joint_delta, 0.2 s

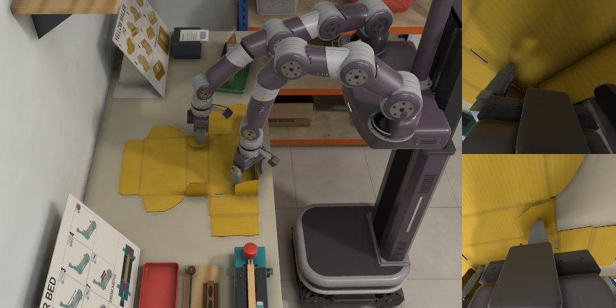R joints -16 84 3 40 -1 49 16, 609 -34 28, 7 1 -100, 2 -100 0, 0. L joints -9 55 21 90 -5 13 -36, 450 134 13, 2 2 -100, -75 -66 -3, 94. Torso joints 774. Base. Camera 532 1272 1344, -2 -68 -73, -100 2 0

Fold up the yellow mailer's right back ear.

R513355559632493440473500 L506522493485549513447499 T499 B500500500
